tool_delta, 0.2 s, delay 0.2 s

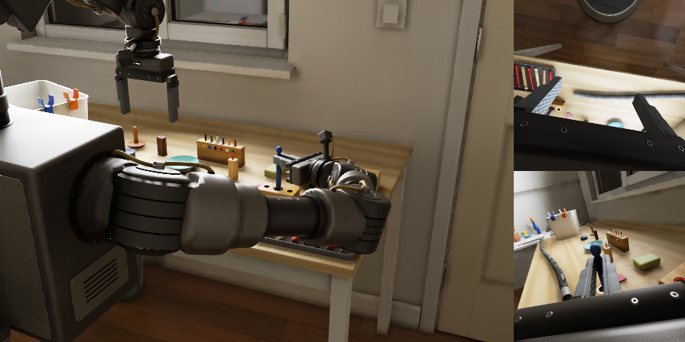R 56 570 1334, -66 6 75, 75 0 66, 11. L -226 388 1160, 0 100 0, -90 0 44, 110. Camera 699, 0 41 91, 100 1 0

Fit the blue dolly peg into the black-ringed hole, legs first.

R489500500500500500489 L500500500
